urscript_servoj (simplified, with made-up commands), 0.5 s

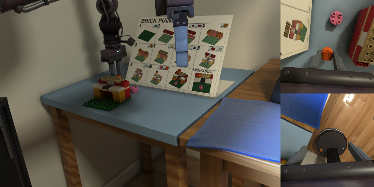R joints 4 -3 -42 99 2 -104 40, 373 45 1008, 0 0 -100, 0 -100 0, 110. L joints 25 81 -110 81 -5 1 -113, 118 549 815, 0 0 -100, -44 -90 0, 30. Torso joints 944. Base. Camera 360 -494 1129, -13 93 -35, 99 11 -9
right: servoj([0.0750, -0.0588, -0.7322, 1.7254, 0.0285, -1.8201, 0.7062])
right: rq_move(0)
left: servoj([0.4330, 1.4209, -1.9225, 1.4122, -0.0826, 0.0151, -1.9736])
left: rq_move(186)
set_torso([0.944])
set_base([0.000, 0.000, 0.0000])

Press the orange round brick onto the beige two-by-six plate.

right: servoj([0.0767, -0.0603, -0.7322, 1.7222, 0.0286, -1.8199, 0.7063])
left: servoj([0.4437, 1.6328, -1.8939, 1.8332, -0.1221, -0.2117, -2.0652])
left: rq_move(255)
set_base([0.000, 0.000, 0.0003])
